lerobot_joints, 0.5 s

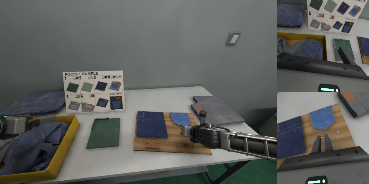R joints 30 72 -67 123 9 -62 -90, 426 -338 878, 67 -20 -72, -29 -96 -1, 14. L joints 18 84 -29 119 56 -34 -150, 491 341 1026, 76 -20 -61, -26 -97 0, 110. Torso joints 470. Base. Camera 127 -16 1361, 81 -15 -57, -18 -98 0
{"right_j1.pos": 30.3, "right_j2.pos": 72.1, "right_j3.pos": -67.2, "right_j4.pos": 122.6, "right_j5.pos": 8.6, "right_j6.pos": -62.0, "right_j7.pos": -90.1, "right_grip.pos": 12, "left_j1.pos": 18.3, "left_j2.pos": 84.4, "left_j3.pos": -29.2, "left_j4.pos": 118.9, "left_j5.pos": 56.2, "left_j6.pos": -34.5, "left_j7.pos": -149.5, "left_grip.pos": 100, "t1.pos": 469.6, "forward.pos": 0.0, "left.pos": 0.0, "turn_left.pos": 0.0}

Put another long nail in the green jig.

{"right_j1.pos": 27.5, "right_j2.pos": 79.9, "right_j3.pos": -66.6, "right_j4.pos": 122.1, "right_j5.pos": 10.4, "right_j6.pos": -58.2, "right_j7.pos": -84.7, "right_grip.pos": 12, "left_j1.pos": 18.3, "left_j2.pos": 84.3, "left_j3.pos": -29.2, "left_j4.pos": 118.9, "left_j5.pos": 56.2, "left_j6.pos": -34.6, "left_j7.pos": -149.5, "left_grip.pos": 100, "t1.pos": 469.6, "forward.pos": 0.0, "left.pos": 0.0, "turn_left.pos": 0.0}
